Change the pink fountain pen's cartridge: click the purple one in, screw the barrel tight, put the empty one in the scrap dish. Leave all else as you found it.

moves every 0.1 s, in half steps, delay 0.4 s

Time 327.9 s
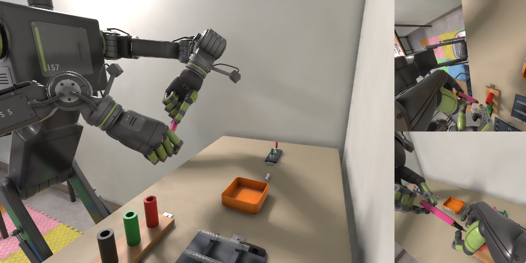C516 R478542366521583552593500464014t517526607i517568608m507543574r490540566l479539560e374523324 L484528385470559425565455439001t516465623i516443624m507455563r490457556l478458551e492486475

L500502500534438585500
L500500502532438583500
L500502502532438583500
L500502502532438583500
L498502500534438583500
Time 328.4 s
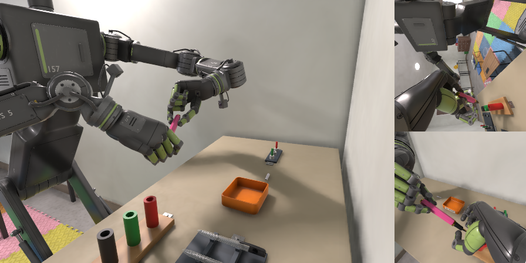C516 R478542367521583553593500464014t517526607i517568608m507543574r490540566l479539560e375524324 L485527385468557425593535487001t516465623i516443624m507455563r490457556l478458551e490498481

L498500500534438583500
L498500500532438583500
L498502500532438583500
L498502500534438583500
L498502500534438583500
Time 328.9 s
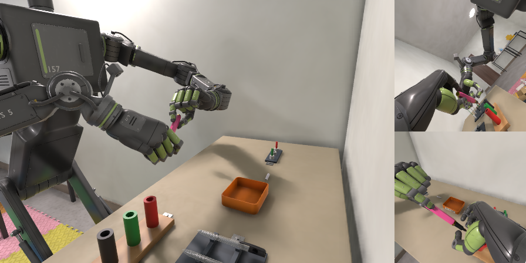C516 R478542367521583552593500464014t517526607i517568608m507543574r490540566l479539560e375524324 L485528385468555423531583547001t516465623i516443624m507455563r490457556l478458551e484507500

L496502501534436583500
L497502503534438583500
L497502503534438583500
L498502500534438583500e504528444
L498502500536438582500
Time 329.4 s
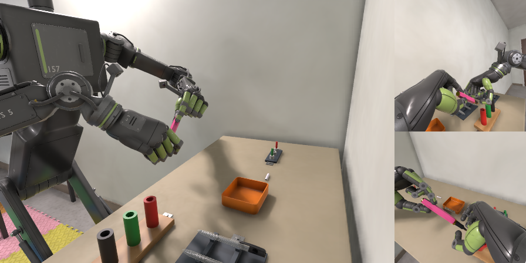C516 R478542367521583552593500464014t517526607i517568608m507543574r490540566l479539560e375524324 L486528385469554422447559561001t516465623i516443624m507455563r490457556l478458551e478511511

L500502500536440582500
L498502498534438583500e530494400
L498500498534438583500
L498500498536440584500
L498498498536442582500
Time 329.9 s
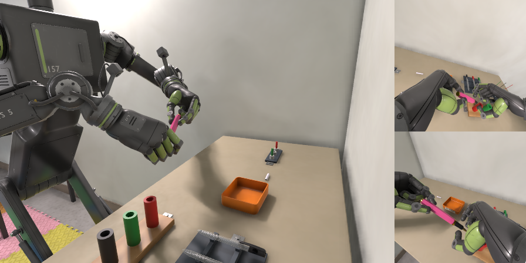C516 R478542367521583552593500464014t517526607i517568608m507543574r490540566l479539560e375524324 L485528385472555422405473515001t516465623i516443624m507455563r490457556l478458551e475523497

L500498498529452568500e511478426
L500500498521464549500e518468459
L500500500512480528500
hold
hold
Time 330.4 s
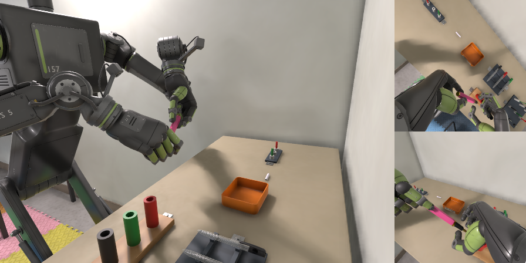C516 R478542366521583552593500464014t517526607i517568608m507543574r490540566l479539560e375524324 L484528385472558423458421456001t516465623i516443624m507455563r490457556l478458551e478521474

hold
Rt500505500i500495500 L496498501
L494496501500498498500
Ri501495500 L496496501
Ri501495500
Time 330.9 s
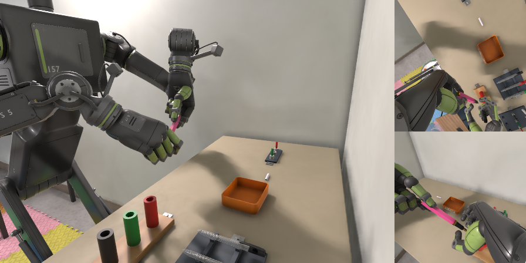C516 R478542367521583552593500464014t517526607i517568608m507543574r490540566l479539560e375524324 L484528385471558424479419446001t516465623i516443624m507455563r490457556l478458551e480518472

Rt500501500i501495500
Rt500501500i500495500
Rt500503500i500495500
Rt500504500i500495500
Rt500504500i501495500
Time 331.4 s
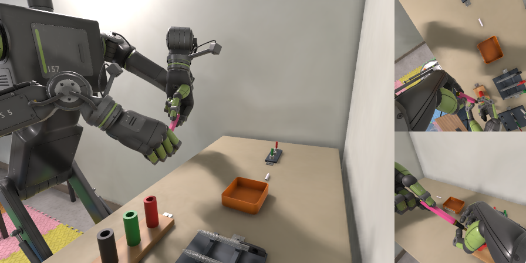C516 R478542366521583552593500464005t517532607i518560608m507543574r490540566l479539560e375524324 L484527385473559424479419445001t516465623i516443624m507455563r490457556l478458551e480518472

Rt501502498i501497498
Rt501509494i502491493m500500497r500500498l500500498
Rt502515490i503486489r500500497 L498502502498502498500
Rt502516490i503485490m500500497l501500497 L500502502493512485500
Rt502517491i504484490m500500497r500500497 L503504503487524468500
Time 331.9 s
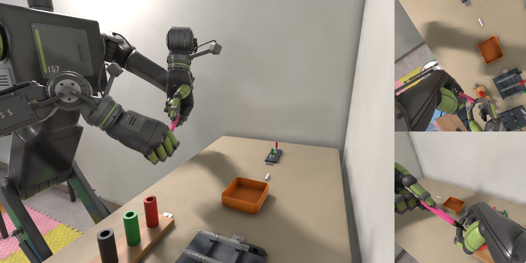C516 R478542366521583552593500464001t517534608i519556609m507543574r490540566l479539560e375524324 L484527385472559424479419445001t516465623i516443624m507455563r490457556l478458551e480518472

Rm500500497r500500497l501501498 L503504505479536449500e508494547
Rm500500497l501500498 L501502504474548434500
Ri504484489m500500497r500500497l500500498 L501500504470554425500
L500500502467556421500
Rm500500497r500501497l500500498 L500500502466558419500e484500587
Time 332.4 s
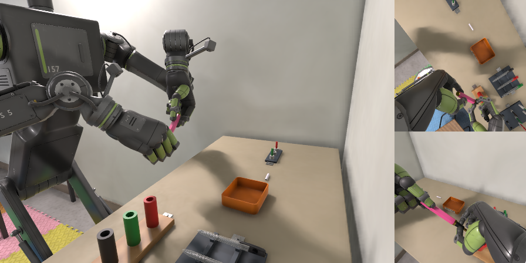C516 R478542366521583553593500464000t518536606i519555608m507543569r490540562l479540556e375524324 L484528385472558423453422458001t516465623i516443624m507455563r490457556l478458551e480518478

L500500502469558421500
Rm500500497r500501498l500501498 L500500502473550430500
L500502502476538444500
L500500502481528459500
Rm500502499r500501499l500501499 L500500502488518474500
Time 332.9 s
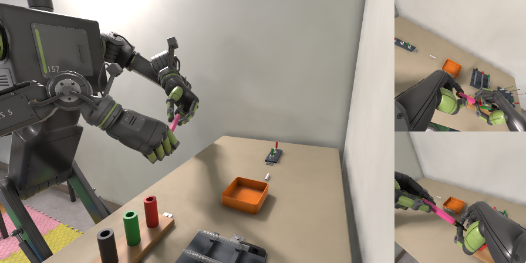C516 R478542367521583553593500464000t518536606i519555608m507543565r490541558l479540553e375524324 L485527385471556422405473515001t516465623i516443624m507455563r490457556l478458551e477520500

L500500502493510487500
hold
hold
hold
Rt501508496i502491495
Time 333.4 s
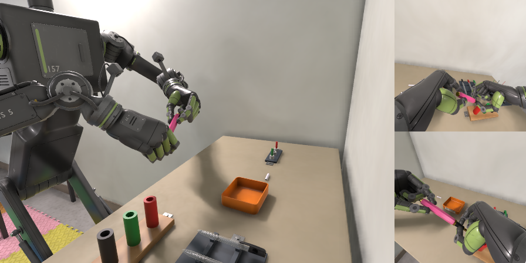C516 R478542367521583552593500464000t518536606i519555608m507545563r490542556l478541551e375524324 L485527385471555422409508540001t516465623i516443624m507455563r490457556l478458551e474519508

Rt499500500i500499500
Rt500498500i500502500
Rt500496500i499504500
Rt499490500i498512499m500499503r500499502l500499501
Rt499490500i498512499m500499506r500497503l500499504
Rt499496500i499508499r500499506l500499503
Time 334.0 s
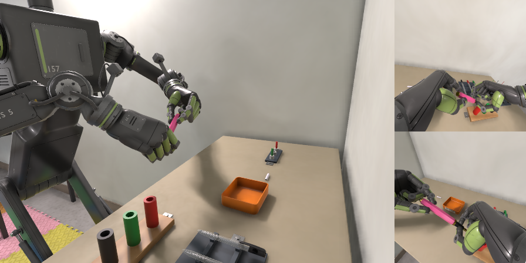C516 R478542367521583552593500464001t518535606i519555609m507545563r490542556l478542551e375524324 L485527385471555422409508540001t516465623i516443624m507455563r490457556l478458551e474519508

Ri500502500m499500506r500499504l501499505
Rm499500505r500499503l501499504
Rm500499505r500500502l501499504
Rr500500502l500500502 L498502500504494507500
Rr500500502 L498502500509482523500e512496481
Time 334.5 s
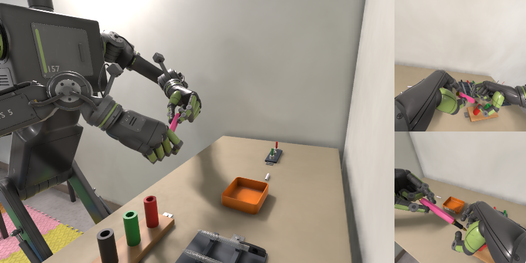C516 R478542367521583552593500464016t517525606i517568607m507544568r490540561l478540555e375524324 L485527385471555422409508540001t516465623i516443624m507455563r490457556l478458551e474519509

Rr500500502l500500501 L498500500517470541500
L498502500523458561500
L498502498528448572500
Rr500501501 L498502500533444577500e528492410
L496502501534442581500
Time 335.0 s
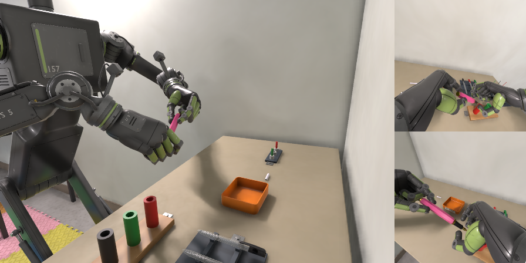C516 R478542367521583552593500464014t517526606i517568608m507543574r491539564l478539559e375524324 L485528385472555421405496531001t516465623i516443624m507455563r490457556l478458551e475519505

L496502501533442579500
L496502501530448573500
L498500500525456562500
L498500500521466549500e508484451
L498500500515476534500
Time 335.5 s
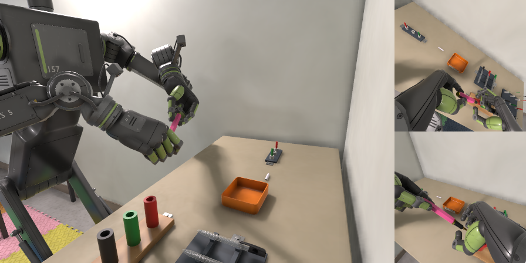C516 R478542367521583552593500464014t517526606i517568608m507543574r491540566l479539560e375524324 L485528386473556422429434477001t516465623i516443624m507455563r490457556l478458551e480520483

L498502502508486519500e510480488
L498502502
hold
L498502502500500500500
hold
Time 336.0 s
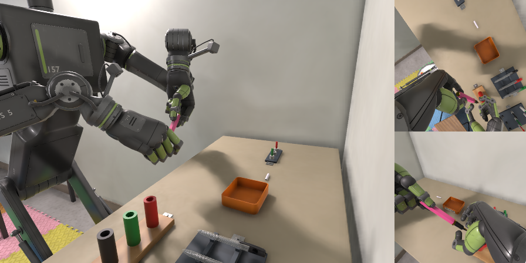C516 R478542366521583552593500464014t517526606i517568608m507543574r491540566l479539560e375524324 L484527385472558424477419446001t516465623i516443624m507455563r490457556l478458551e481517473

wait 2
Rt500505500i500495500 L498500498
L495500497
Rt501504500i501495500
Ri501495500 L496500501
Rt500501500i500495500
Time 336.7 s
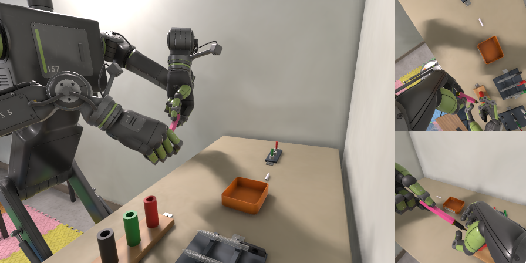C516 R478542366521583552593500464014t517526606i517568608m507543574r491540566l479539560e375524324 L484527386472558424479419446001t516465623i516443624m507455563r490457556l478458551e481517473

Rt500502500i500495500
Rt500503500i501495500
Rt500504500i501495500 Lt501478491i504520491
Rt500501500i500499500
Rt501505497i501494496m500500499r500500499l500500499
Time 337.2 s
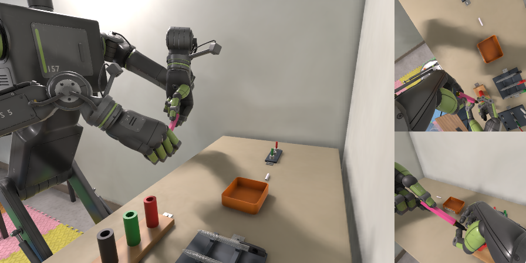C516 R478542366521583552593500464005t518532606i518559608m507543574r491540566l479539560e375524324 L484527385472558424479419446001t516465623i516443624m507455563r490457556l478458551e481517473

Rt501512493i502489492m500500497r500500497l501500497
Rt502517490i503485489 L498502502498502498500
Rt502515491m500500497r499500497 L501504504493512485500
Rt502516491i503484490m500500497r499500497l500500498 L503504505487524466500
Rt502515492m500500497l500500498 L503502505478538445500
